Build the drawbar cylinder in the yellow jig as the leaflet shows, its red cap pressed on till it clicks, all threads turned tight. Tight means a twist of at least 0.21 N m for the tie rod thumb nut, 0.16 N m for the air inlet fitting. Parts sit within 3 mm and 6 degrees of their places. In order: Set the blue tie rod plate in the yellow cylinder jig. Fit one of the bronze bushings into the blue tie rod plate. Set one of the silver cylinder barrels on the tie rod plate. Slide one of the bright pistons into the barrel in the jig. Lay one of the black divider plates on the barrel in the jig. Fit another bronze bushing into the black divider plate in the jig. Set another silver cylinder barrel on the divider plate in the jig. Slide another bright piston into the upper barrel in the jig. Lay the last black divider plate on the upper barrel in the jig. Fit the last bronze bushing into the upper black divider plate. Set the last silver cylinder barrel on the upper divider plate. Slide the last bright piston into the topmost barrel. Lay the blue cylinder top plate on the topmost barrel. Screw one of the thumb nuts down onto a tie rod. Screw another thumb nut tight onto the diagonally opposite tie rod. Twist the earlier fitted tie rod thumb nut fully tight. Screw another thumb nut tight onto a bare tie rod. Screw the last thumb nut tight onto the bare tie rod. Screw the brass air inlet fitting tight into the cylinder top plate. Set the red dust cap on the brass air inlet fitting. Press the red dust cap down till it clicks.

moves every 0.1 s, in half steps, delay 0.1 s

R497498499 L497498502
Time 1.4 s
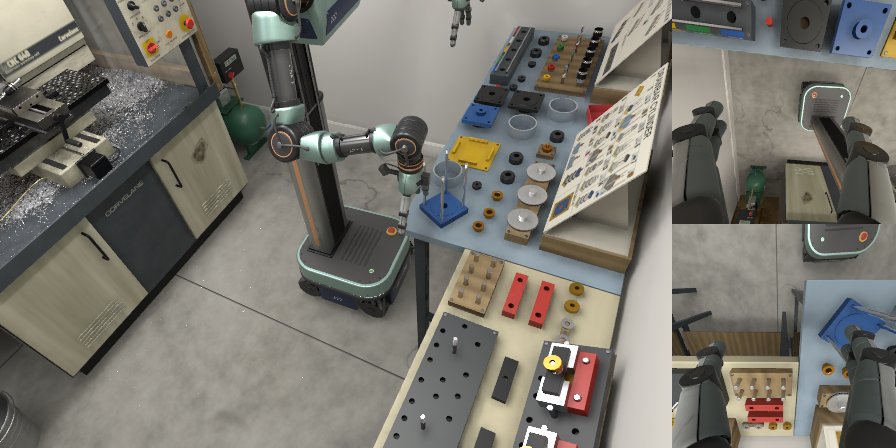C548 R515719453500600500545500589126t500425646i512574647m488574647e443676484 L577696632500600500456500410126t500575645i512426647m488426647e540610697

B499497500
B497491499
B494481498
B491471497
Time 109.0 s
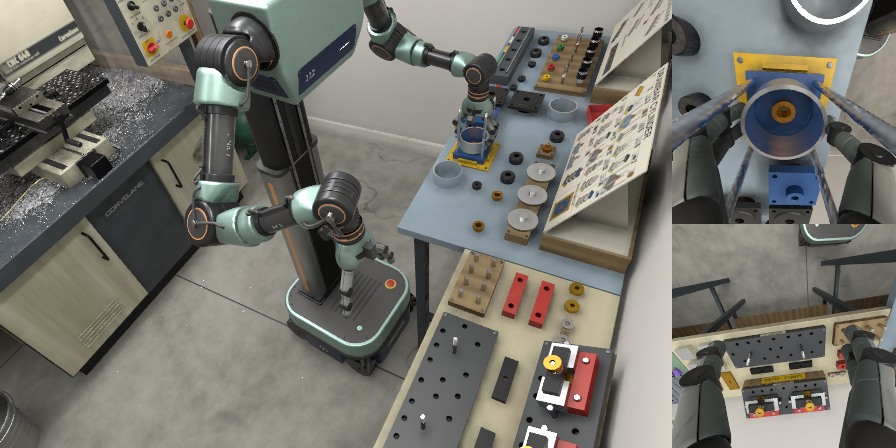C548 R485691381511599495558498581126t500425646i512574647m488574647e410665409 L574740541499600500413499550080t500550646i512453646m488452647e514676592

L498506501
hold
hold
L499502503t500491500i500507500m500506500
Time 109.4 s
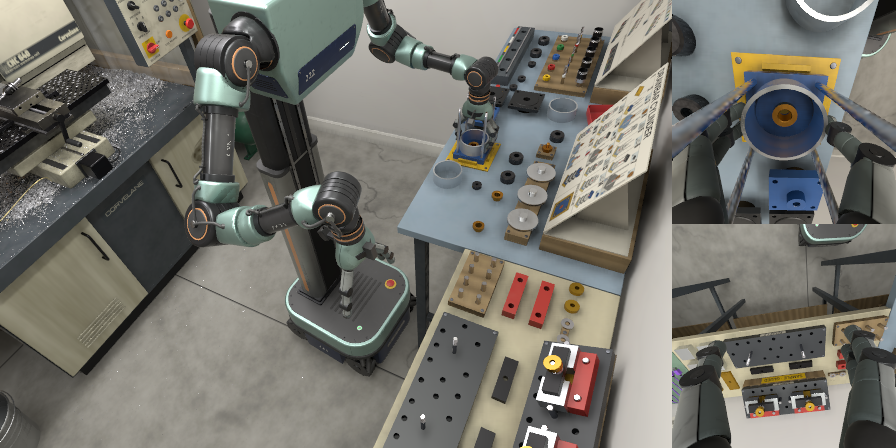C548 R485691381511599495558498581126t500425646i512574647m488574647e410665409 L574741541499600500413499550080t500550646i512453646m488452646e514676592

Lt500501500i500501500m500501500
L498500501t500501500i500498500m500499500
L498496501t500502500i500497500m500497500
L497486502t500503500i500496500m500496500
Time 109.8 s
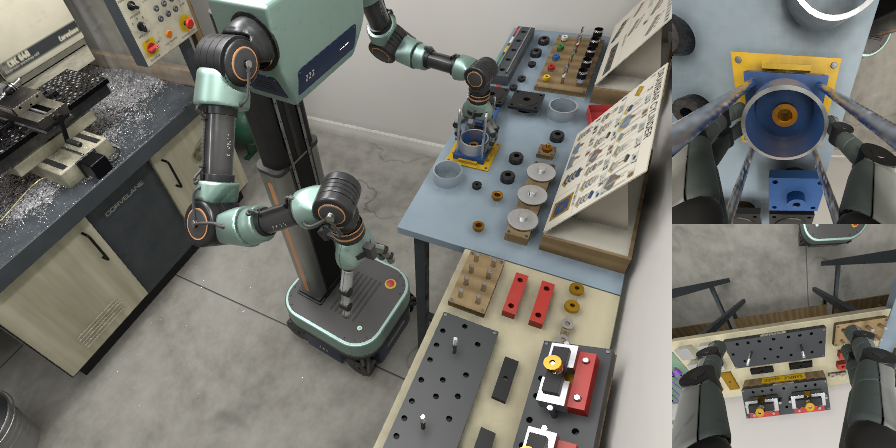C548 R485692381511599495558498581126t500425646i512574647m488574647e410665409 L574740541499600500413499550086t500553646i512450646m488450646e514676592

L498474501t500505500i500494500m500494500
L498468501499500498500t500503500m500496500
L498470501
L499480503
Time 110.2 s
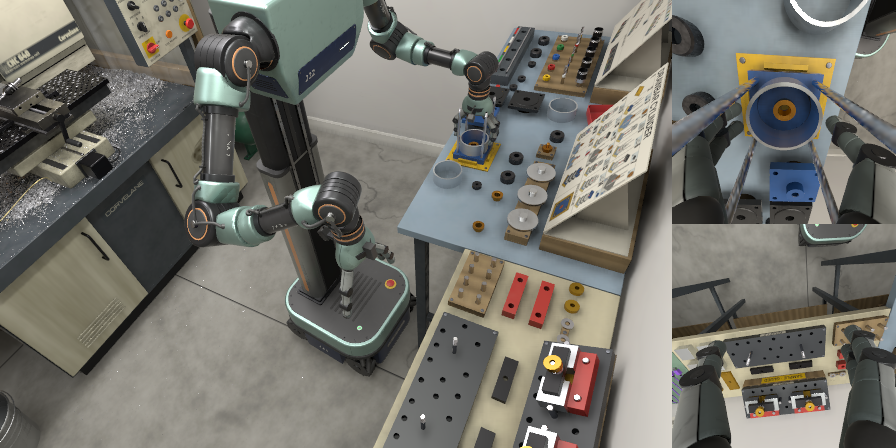C548 R485691381511599495558498581126t500425646i512574647m488574647e410665409 L574735541500600500413500550093t500556646i512445646m488446647e515674595

hold
hold
hold
L498480501t500494500i500505500m500504500
L498458501t500486500i500513500m500512500
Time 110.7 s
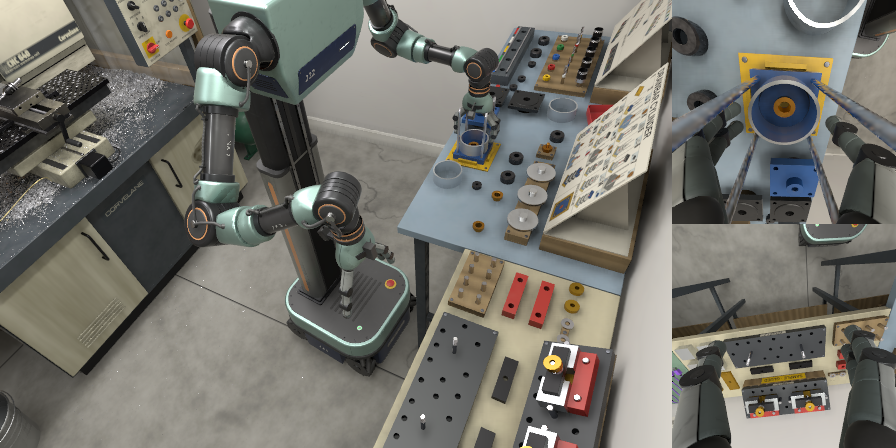C548 R485691381511599495558498581126t500425646i512574647m488574647e410665409 L574734541500600500413500549093t500556646i512445646m488446647e516673596

L498428501t500488500i500513500m500512500
L498406501i500512500m500512500
L498392501t500497500i500512500m500512500
L500390500500500500500t500497500i500512500m500512500
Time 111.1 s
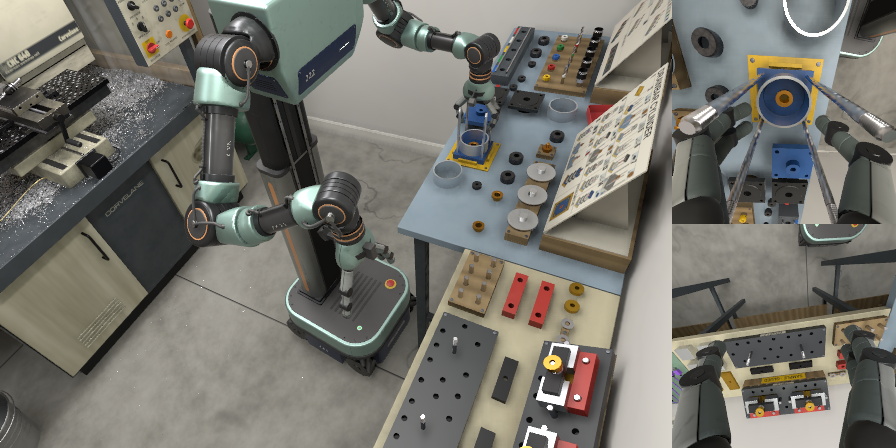C548 R485691381511599495558498581126t500425646i512574647m488574647e410665409 L574715541500600500413500549065t500543646i512462646m488461647e525664604

L503390498t500494500i500512500m500512500
L510396489t500489500i500505500m500506500
L527420472496500498500t500488500i500505500m500505500
L547450453493500492500i500501500m500501500
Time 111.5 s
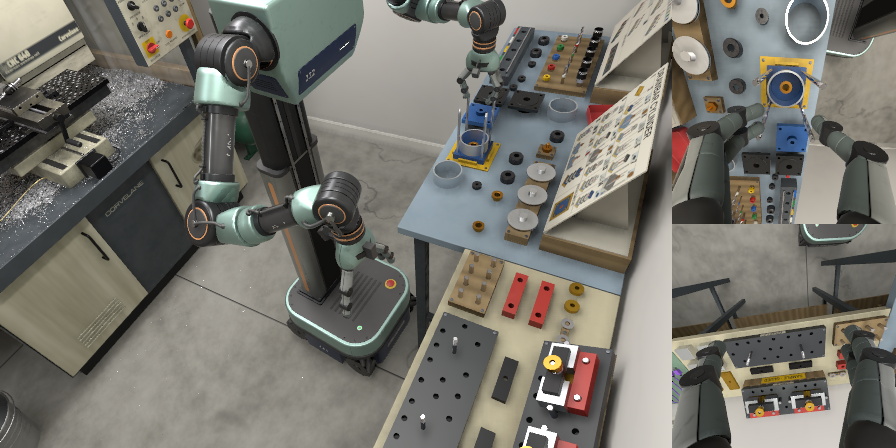C548 R485691381511599495558498581126t500425646i512574647m488574647e410665409 L577694538501600499413502550044t500533646i512472646m488471647e538655605

L561482438488500488500t500497499i500506499m500506499
L567508429488500488500t500496500i500502500m500503500
L569534428492500491500t500495499i500503500m500503500
L567552432498500497500t500489498i500506499m500506499
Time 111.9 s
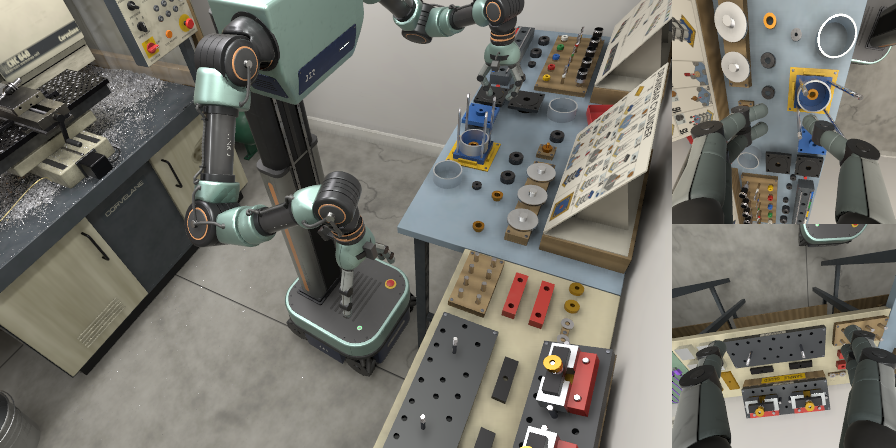C548 R485691381511599495558498581126t500425646i512574647m488574647e410665409 L590693525508599492413511549036t500528645i512475646m488475646e538670581

L562564437508500505500t500498500i500501500m500501500
L560570441514500512500t500502501i500498501m500498501
L559574439513500511500i500497501m500497501
L557574443508500505500
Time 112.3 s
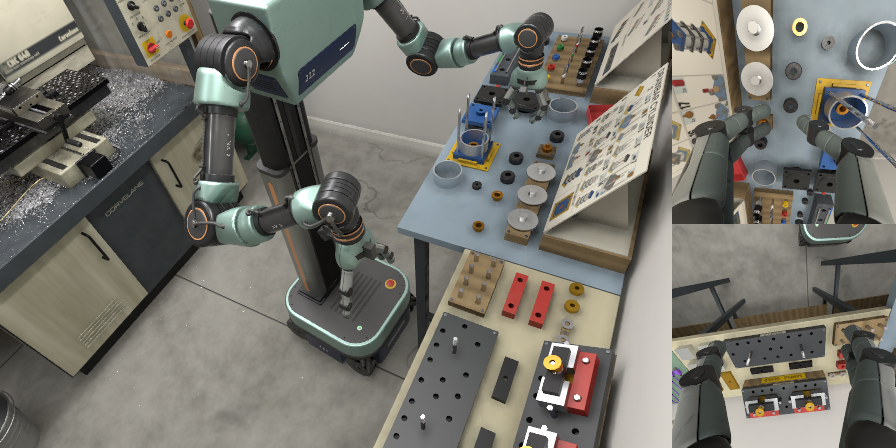C548 R485692381511599495558498581126t500425646i512574647m488574647e410665409 L605709510501600498413501549032t500525645i512476647m488476647e541673554

L548580452503500501500
L537584464502500499500
L522570482
L509554495
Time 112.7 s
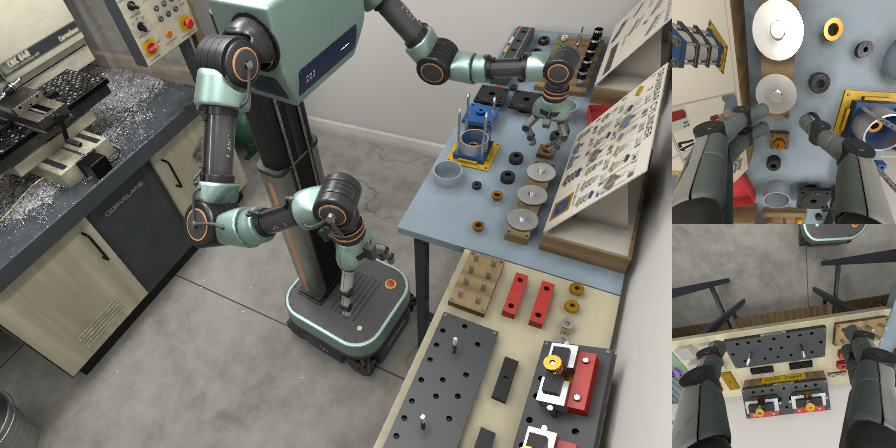C548 R485692381511599495558498581126t500425646i512574647m488574647e409665408 L613724501499600500413499549033t500526646i512475647m488475647e545669541

L501528502
hold
L499500503
hold
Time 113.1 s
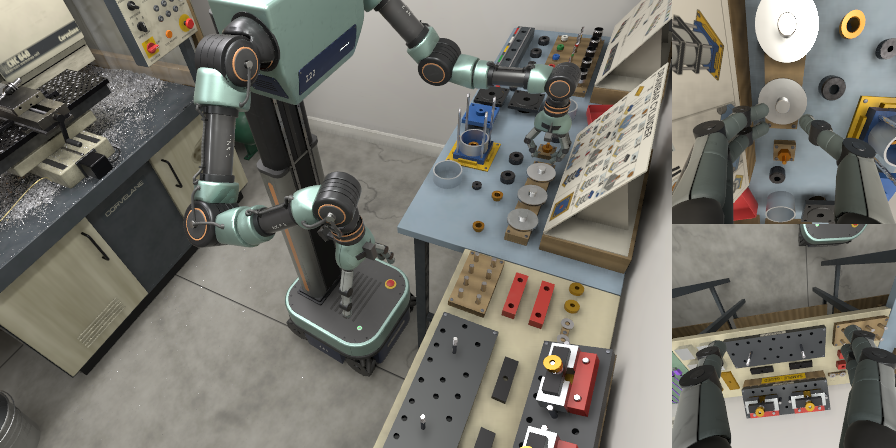C548 R485691381511599495558498581126t500425646i512574647m488574647e409665408 L614729501500600500413500549033t500526646i512475647m488475647e545669541

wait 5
L498498504
hold
L499498503
hold
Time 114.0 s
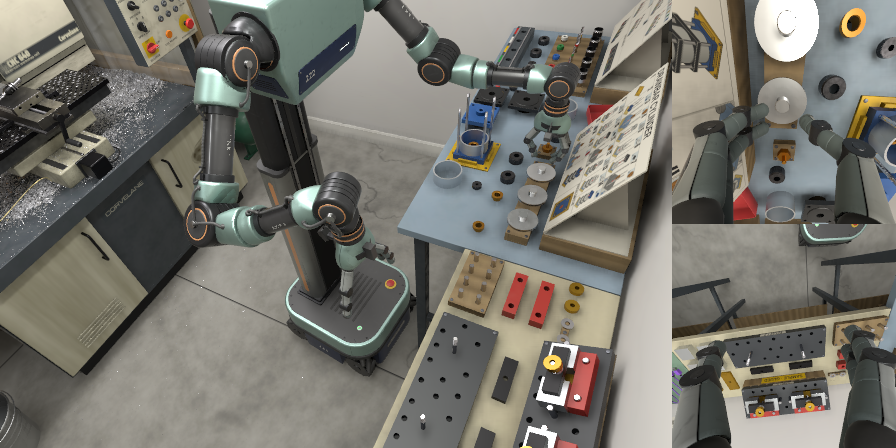C548 R485691381511599495558498581126t500425646i512574647m488574647e410665409 L614729501500600500413500549033t500526646i512475647m488475647e545669541

hold
L499514503
L499530503
L499544503
L499548503
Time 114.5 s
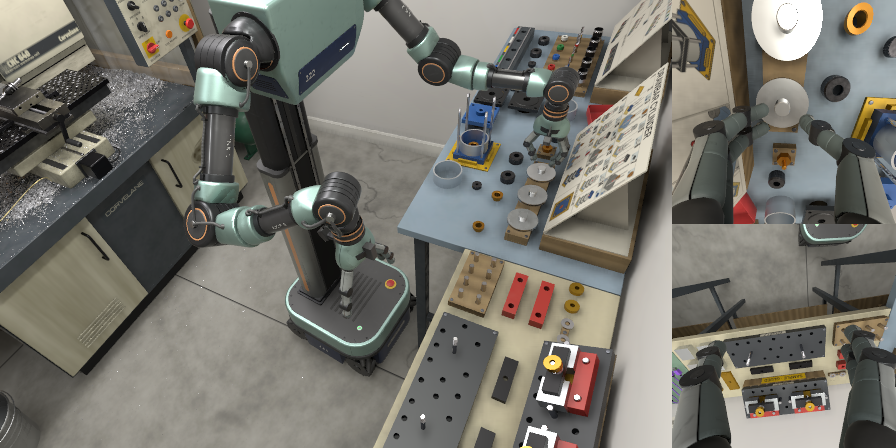C548 R485691381511599495558498581126t500425646i512574647m488574647e410665409 L614736502500600500413500549033t500526646i512475647m488475647e545669540

L498540501
L498526501
hold
L499502503
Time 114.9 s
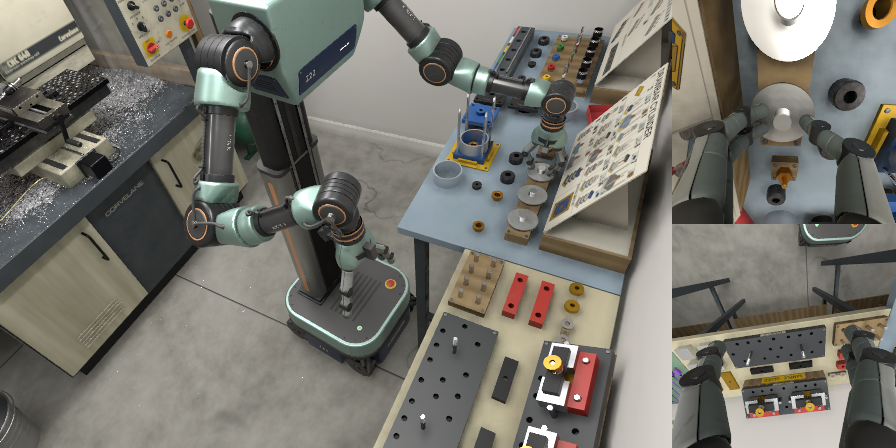C548 R485692381511599495558498581126t500425646i512574647m488574647e410665409 L614741501500600500413500549033t500526646i512475647m488475647e545668539

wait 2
Lm500499500
Li500499500
Lt500495500i500505500m500505500
hold
Lt500495500i500505500m500505500
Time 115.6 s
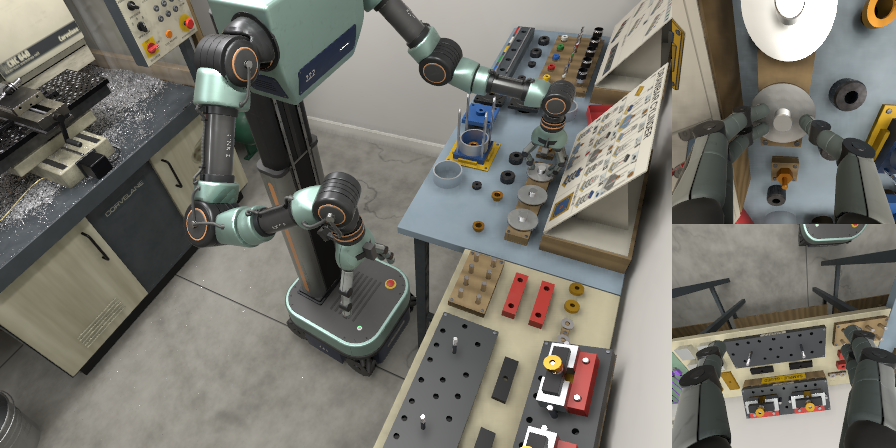C548 R485692381511599495558498581126t500425646i512574647m488574647e410665409 L614742501500600500413500549027t500523646i512478647m488478647e545668539

Lt500495500i500505500m500505500
Lt500495500i500505500m500505500
Lt500495500i500505500m500505500
Lt500495500i500505500m500505500
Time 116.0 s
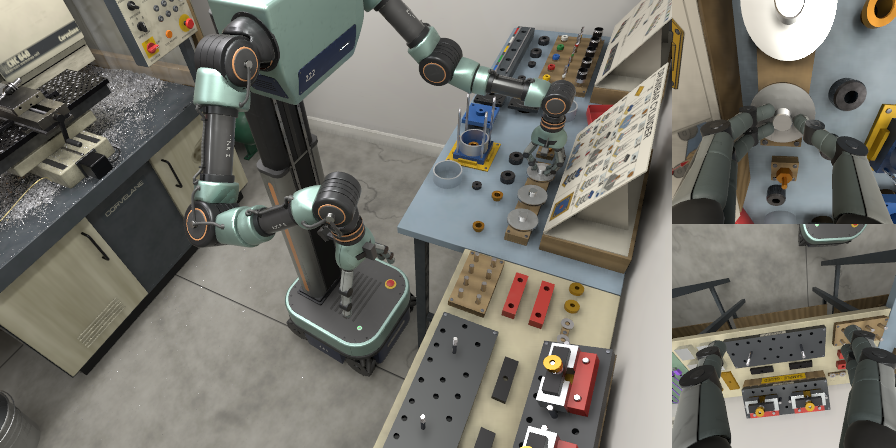C548 R485691381511599495558498581126t500425646i512574647m488574647e410665409 L614741502500600500413500549016t500517646i512484647m488484647e545668539

Lt500499500i500501500m500505500
Lt500496498i500503499m500502499
Lt500490496i500508497m500507497
Lt500483493i500512495m500511495
Lt500482492i500513495m500512495
L499488503i500513495m500512495
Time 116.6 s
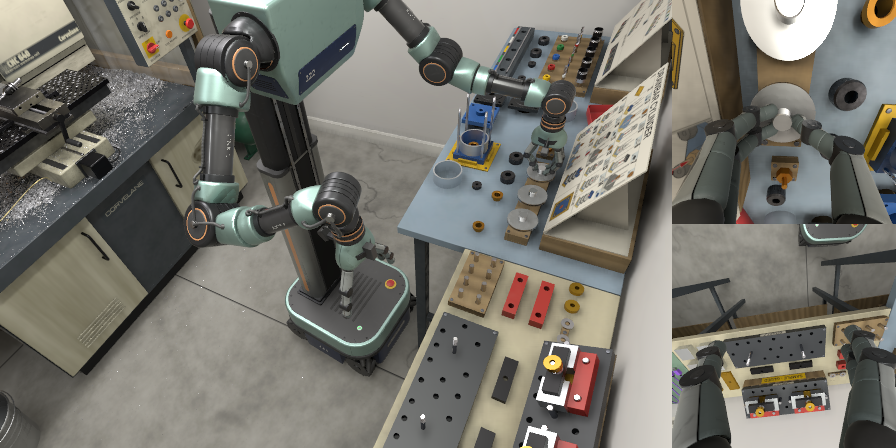C548 R485692381511599495558498581126t500425646i512574647m488574647e410665409 L614742502500600500413500549012t500515645i512485646m488486646e545668539

L499472503
L496444505
L490416511
L479398520
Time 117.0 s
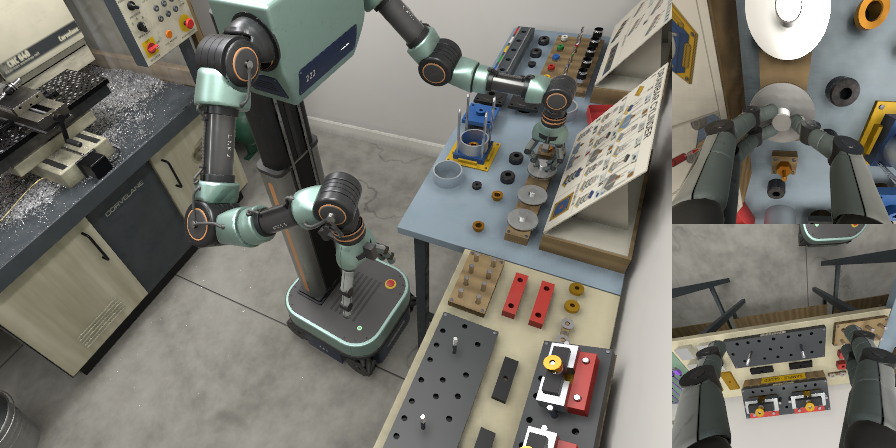C548 R485692381511599495558498581126t500425646i512574647m488574647e409665408 L614734502500600500413500549011t500515645i512485646m488487646e544670542

L467398531
L457406545500500500500
L449412551497500499500
L445416556492500495500
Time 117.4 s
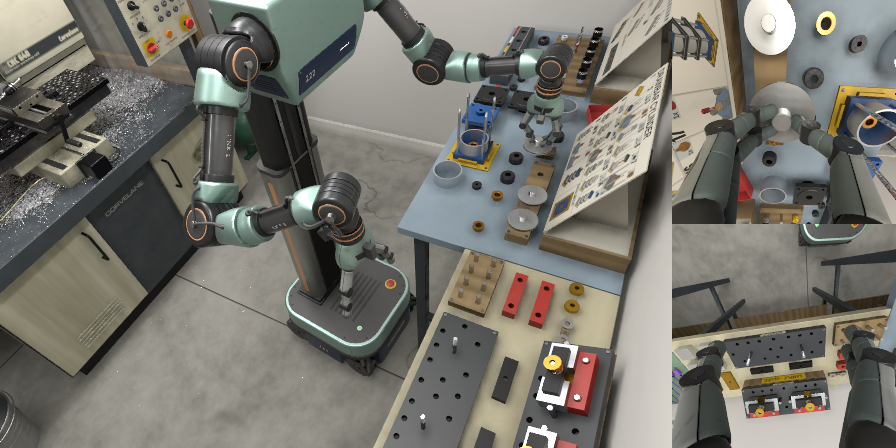C548 R485692381511599495558498581126t500425646i512574647m488574647e409665408 L607714509501600500413501549011t500515645i512485646m488487646e540674554

L444418559487500487500
L444422559487500487500
L439424562490500492500
L434436565498500501500
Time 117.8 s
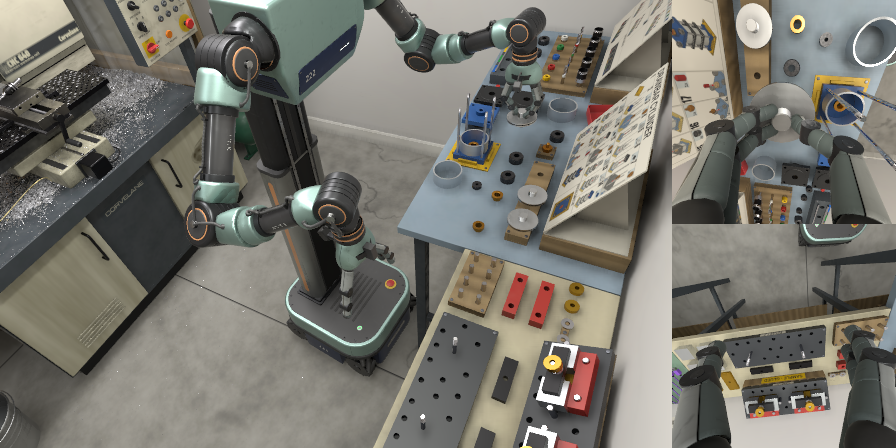C548 R485691381511599495558498581126t500425646i512574647m488574647e410665409 L595697521510599492414512549011t500515645i512485646m488487646e538671580

L430454570506500510500
L430480570511500514500
L433504568513500513500
L444534555509500511500
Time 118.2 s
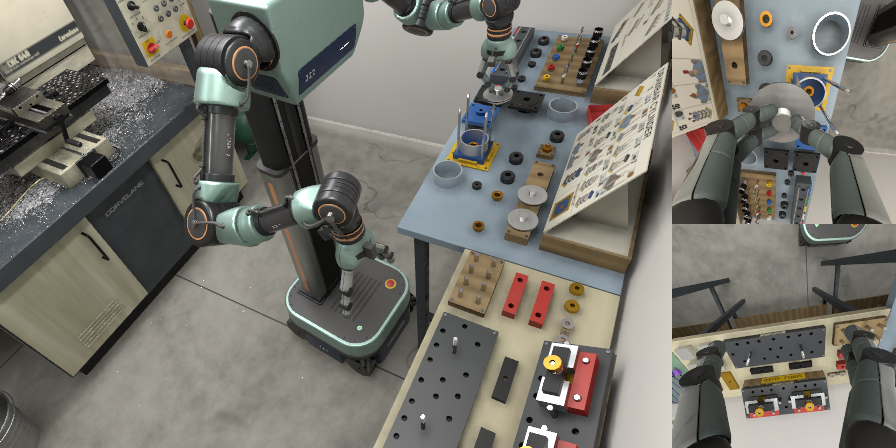C548 R485691381511599495558498581126t500425646i512574647m488574647e410665409 L579690537503600498413504550011t500515645i512485646m488487646e540654604

L463566536
L482590520
L493602509
L497604502
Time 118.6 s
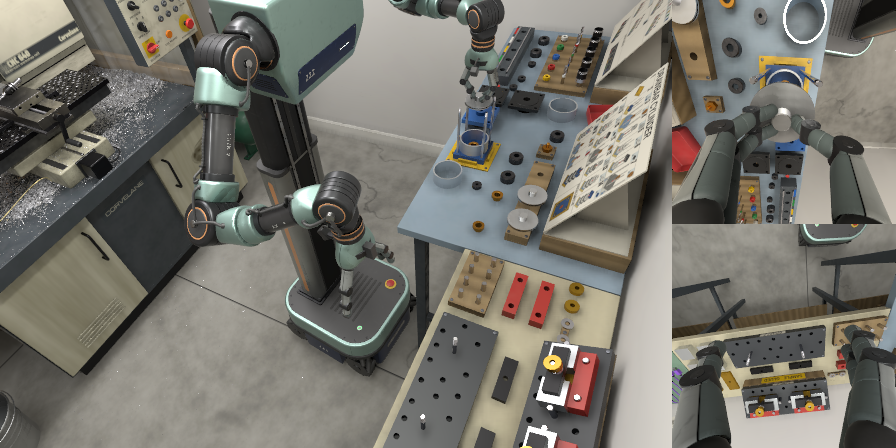C548 R485691381511599495558498581126t500425646i512574647m488574647e410665409 L574705542500600500413500550011t500515645i512485646m488487646e530658608

L497602499
L497586499
L497564502
L498536501
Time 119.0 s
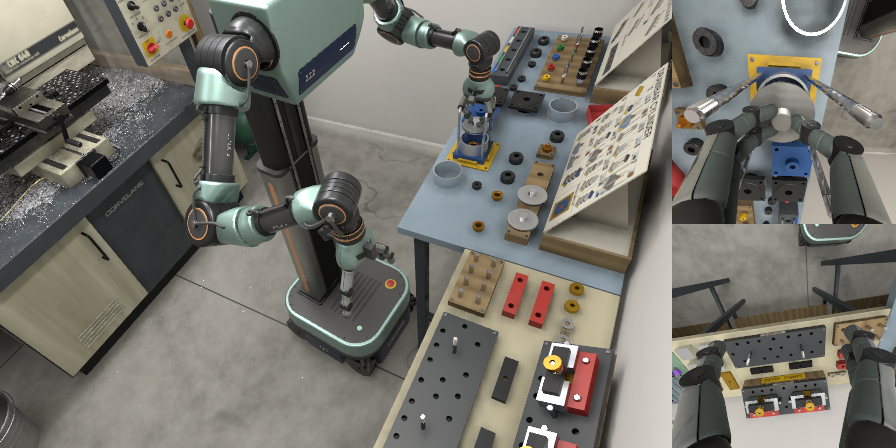C548 R485691381511599495558498581126t500425646i512574647m488574647e410665409 L574726542500600500413500550011t500515645i512485646m488487646e519670600

L498512501
hold
hold
hold
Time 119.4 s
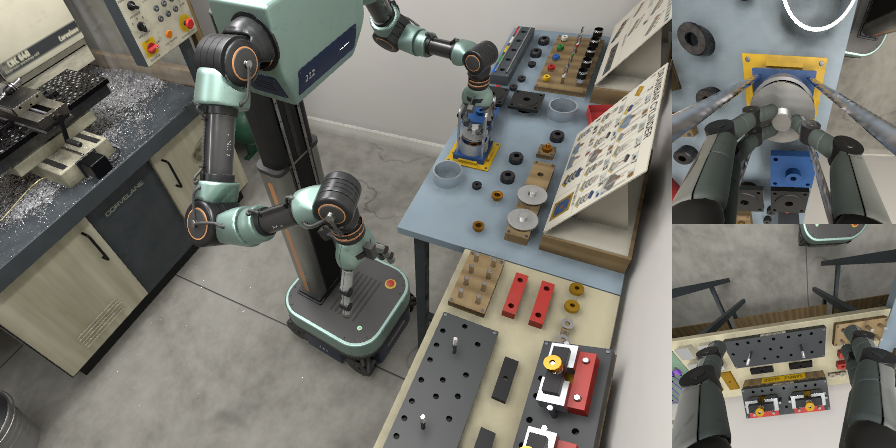C548 R485691381511599495558498581126t500425646i512574647m488574647e410665409 L574729542500600500413500550011t500515645i512485646m488487646e517671599

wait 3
L499508503t500484493i500514494m500511496
L500516504
L499518503
L498514501
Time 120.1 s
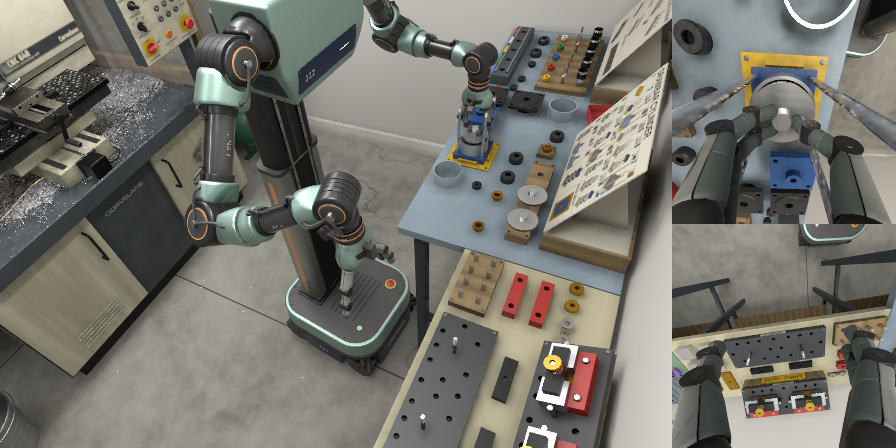C548 R485691381511599495558498581126t500425646i512574647m488574647e410665409 L574732542500600500413500550011t500515645i512485646m488487646e516672598

L498516501
L498518501
L498524501
L498526501
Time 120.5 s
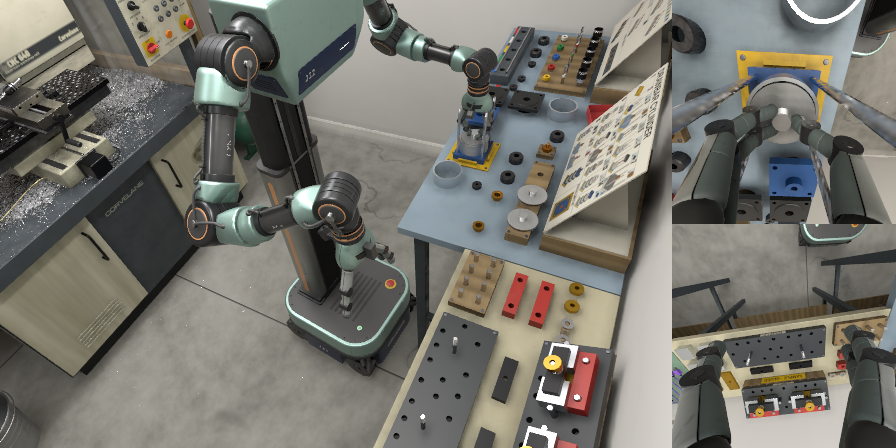C548 R485691381511599495558498581126t500425646i512574647m488574647e410665409 L574737542500600500413500550011t500515645i512485646m488487646e515674596

L498520501
L498512501
hold
hold
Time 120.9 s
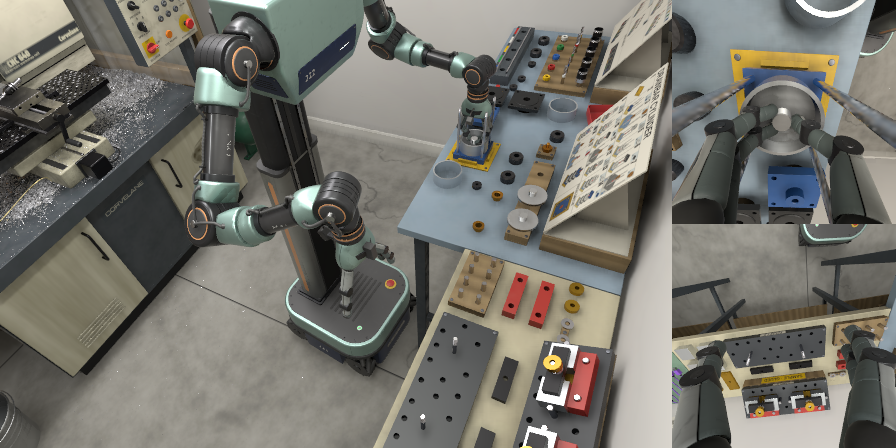C548 R485691381511599495558498581126t500425646i512574647m488574647e410665409 L574740542500600500413501550011t500515645i512485646m488487646e513675594

hold
L498502501501500502500t500488495i500511496m500508497
L498504501t500496499i500504499m500503499
L499502503t500501500i500499500m500499500
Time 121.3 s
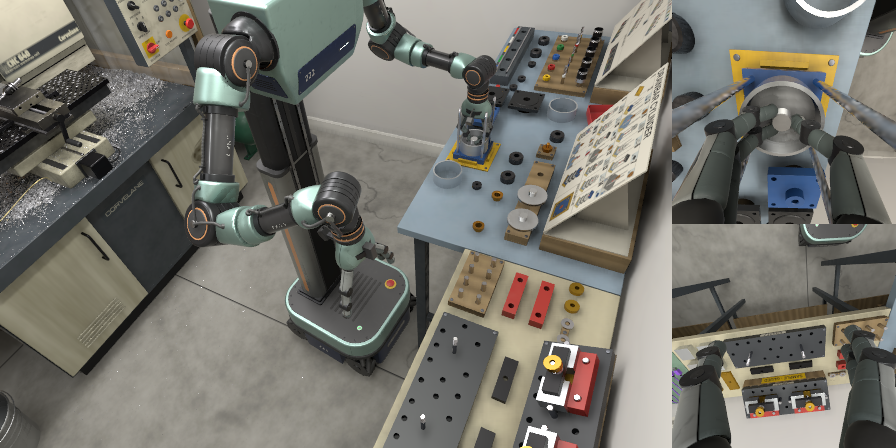C548 R485691381511599495558498581126t500425646i512574647m488574647e410665409 L574740542500600500413500550012t500515645i512485646m488487646e514675593

L499498503t500502500i500498500m500498500
L499486503t500503500i500497500m500497500
L499466503t500503500i500496500m500496500
L498436501t500503500
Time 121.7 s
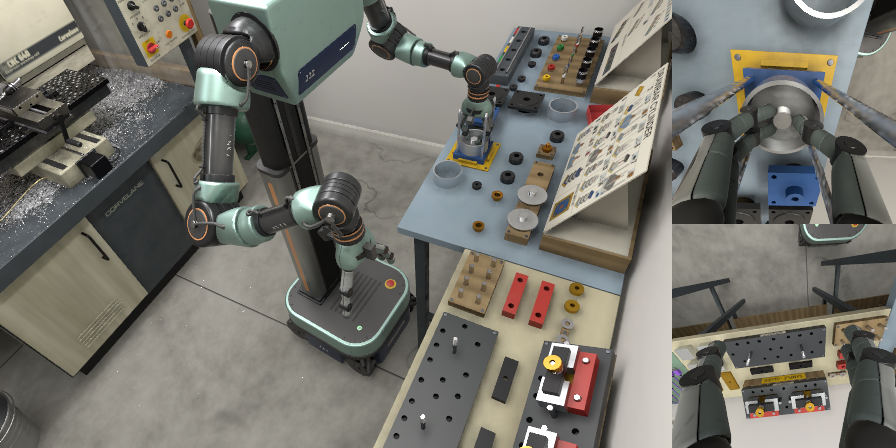C548 R485691381511599495558498581126t500425646i512574647m488574647e410665409 L574735542500600500413500550020t500519645i512481646m488483646e515674595

L498412501m500497500
L498398501
L498394501t500501500
L498398501m500499500
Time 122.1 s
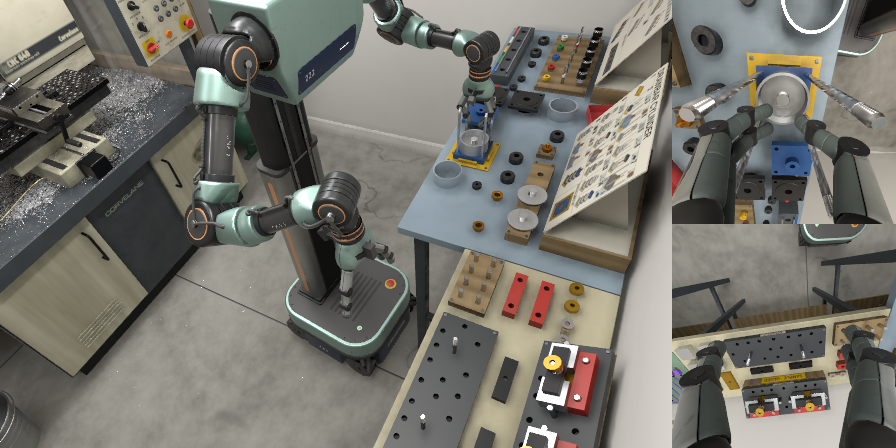C548 R485691381511599495558498581126t500425646i512574647m488574647e410665409 L574714542500600500413500550023t500521645i512480647m488481646e524664604

L499404503
L498426501
L498450501
L498474501
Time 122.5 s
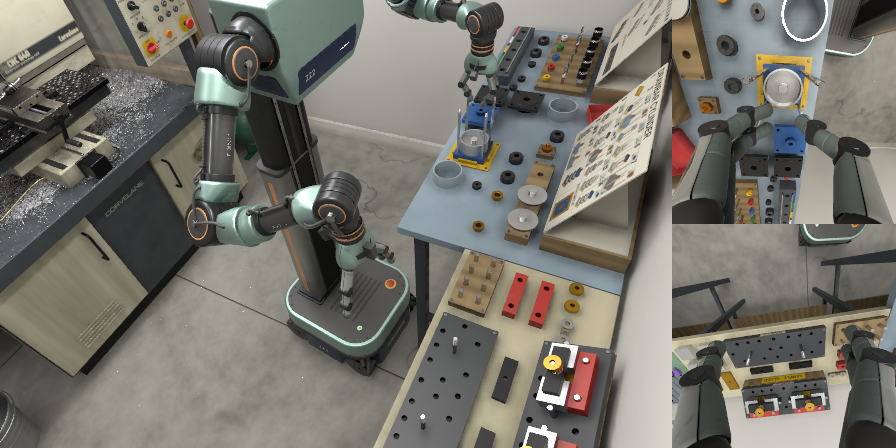C548 R485691381511599495558498581126t500425646i512574647m488574647e410665409 L574700542500600500413500550024t500521645i512480647m488480646e535652611

L498490501
hold
hold
B501500500
B509498500
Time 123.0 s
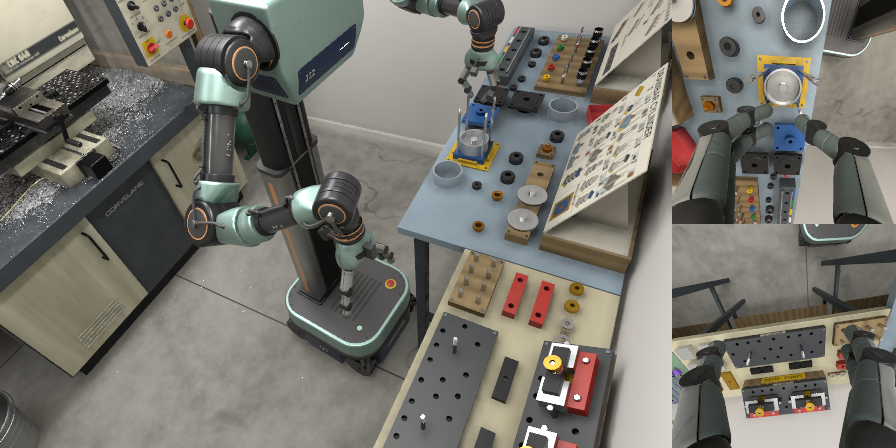C548 R485691381511599495558498581126t500425646i512574647m488574647e410665409 L574700542500600500413500550024t500521645i512480647m488480646e536651611

B523495500
B535492500
B539492500
B531494500
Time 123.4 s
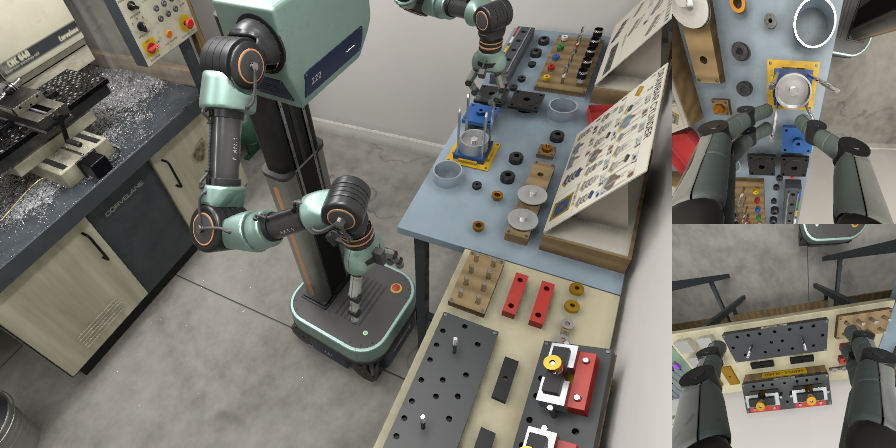C548 R495692370511599495558498581126t500425646i512574647m488574647e418665399 L584700531500600500413500550024t500521645i512480647m488480646e544651602

B517497500
hold
hold
hold
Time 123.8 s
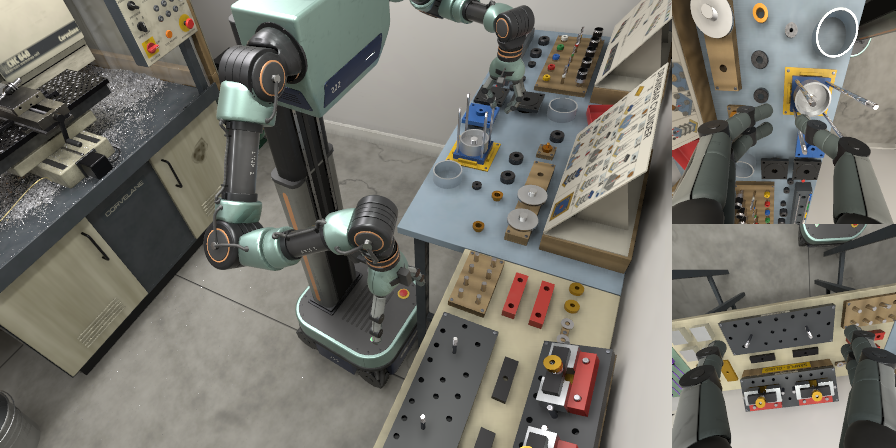C548 R495691370511599495558498581126t500425646i512574647m488574647e420664396 L584700530500600500413500550024t500521645i512480647m488480646e547649600

hold
hold
hold
hold
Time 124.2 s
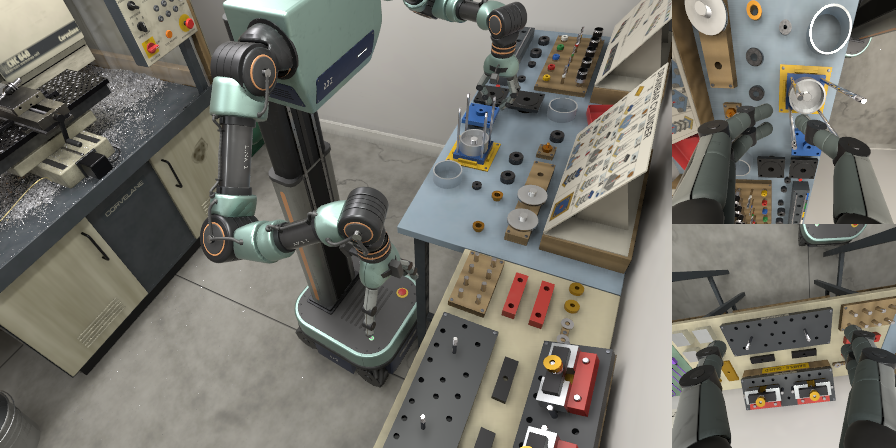C548 R497692369511599495558498581126t500425646i512574647m488574647e421665396 L585700530500600500413499550024t500521645i512480647m488480646e547651599

hold
hold
hold
L505490504500496500500t500508500i500492500m500492500
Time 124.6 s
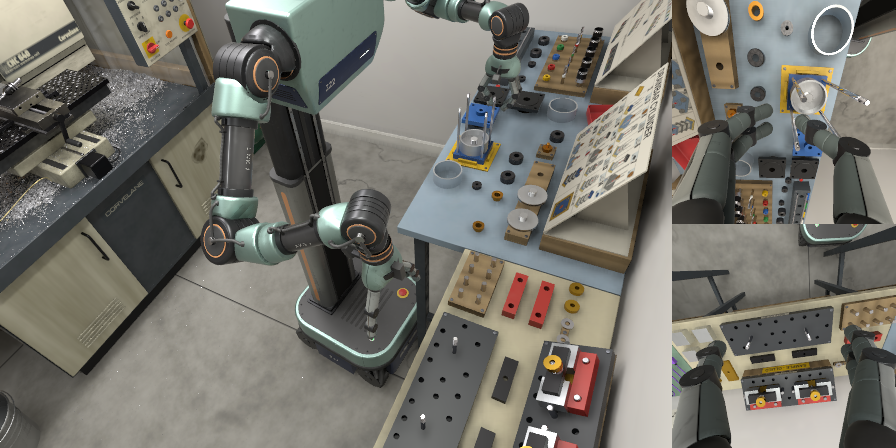C548 R496691369511599495558498581126t500425646i512574647m488574647e421665396 L585700530500600500413500550025t500521645i512479647m488480646e547650599

L518484503500492500500t500516500i500484500m500484500
L544486511500480500500t500523500i500477500m500477500
L567494523500468500500t500526500i500474500m500474500
L587498532500456500500t500526500i500473500m500473500
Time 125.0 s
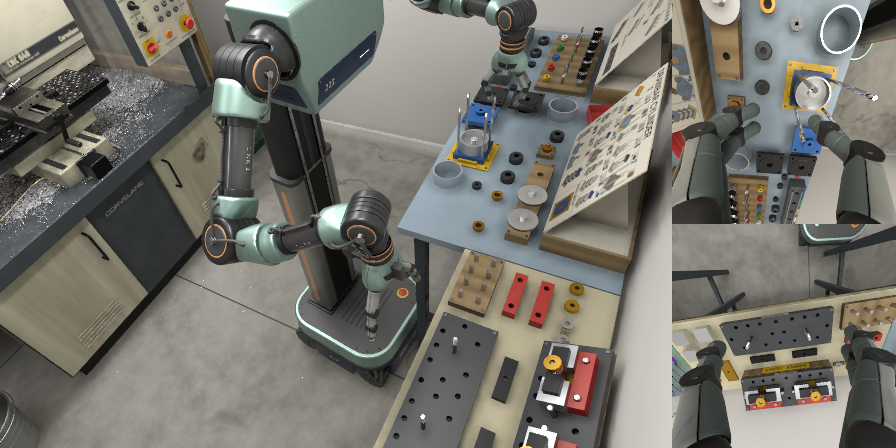C548 R496692369511599495558498581126t500425646i512574647m488574647e421665396 L596698533499600500406499533078t500549646i512453647m488453647e551647599

L592504540500450500500t500520500i500480500m500480500
L589516554499444498500
L577528566501442497500
L557540580501442497500
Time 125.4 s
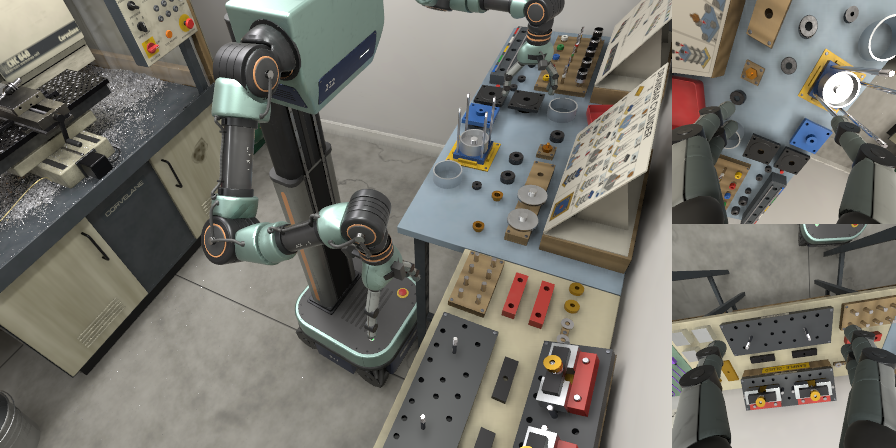C548 R496691369511599495558498581126t500425646i512574647m488574647e421665396 L613701543499600500400499498108t500564646i512438647m488438647e554645597

L539548588502444499500
L529554595502446499500
L525554592501448497500
L525556592501446497500
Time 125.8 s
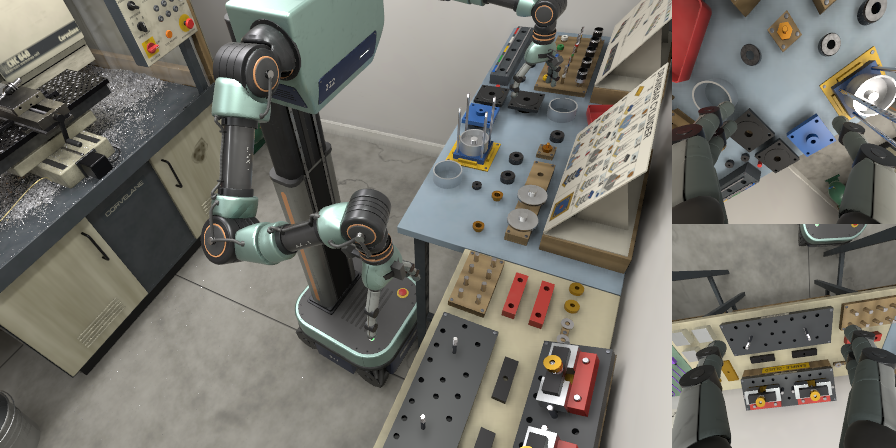C548 R496691369511599495558498581126t500425646i512574647m488574647e421665396 L621714565499600500411500454109t500564646i512438647m488438647e553639602

L526554590502448499500
L526556590500448500500
L527554588500448500500
L524550583502452499500
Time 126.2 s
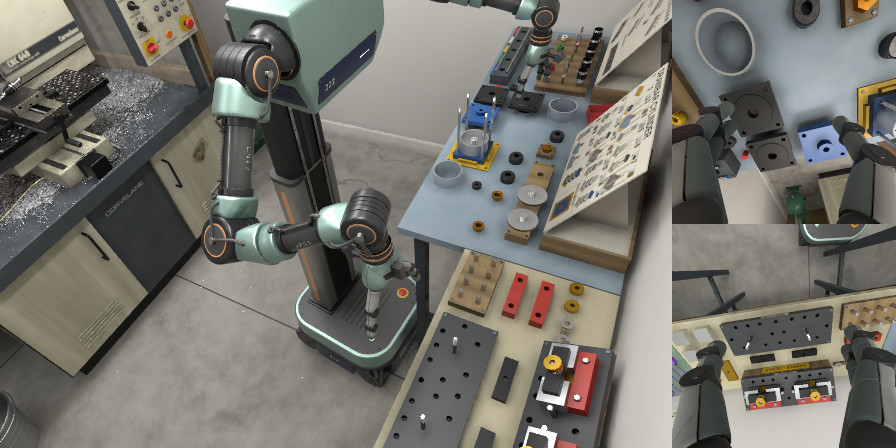C548 R496691369511599495558498581126t500425646i512574647m488574647e421665396 L627726583499600499435499424109t500564646i512438647m488438647e553643600

L521546574501458497500
L512540551501470497500
L506528525502486499500
L500514507
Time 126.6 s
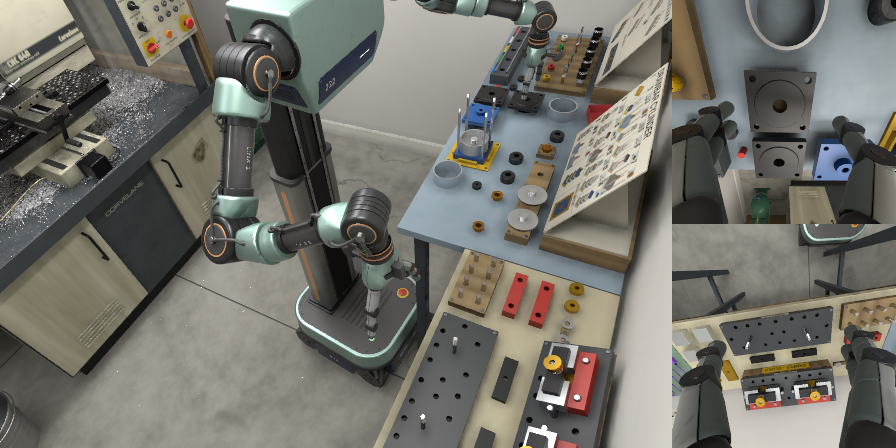C548 R496691369511599495558498581126t500425646i512574647m488574647e421665396 L630734593499600499450499413109t500564646i512438647m488438647e555648594

L498504501502498499500
hold
L497496499
hold
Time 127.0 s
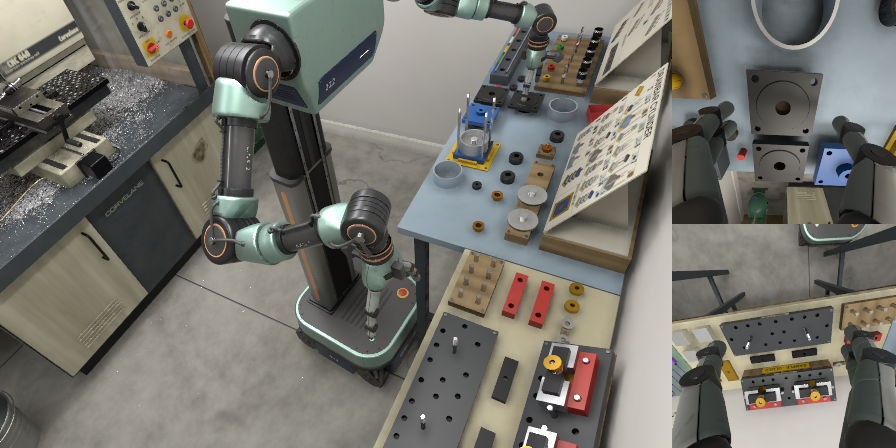C548 R496691369511599495558498581126t500425646i512574647m488574647e421665396 L630735593500600500451500413109t500564646i512438647m488438647e555649593

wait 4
L497496499
hold
L497496499
hold
hold
L497514502
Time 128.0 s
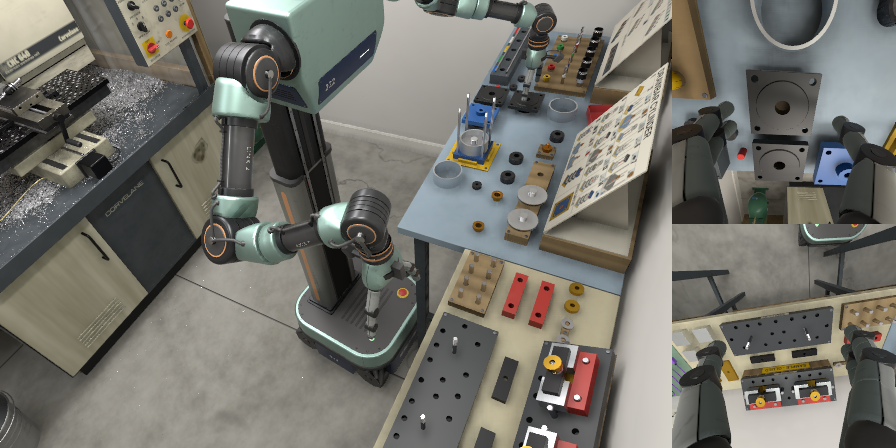C548 R496691369511599495558498581126t500425646i512574647m488574647e421665396 L630734593500600500451500413109t500564646i512438647m488438647e555649594

L498530504
L498544504
L499548503
L497540499
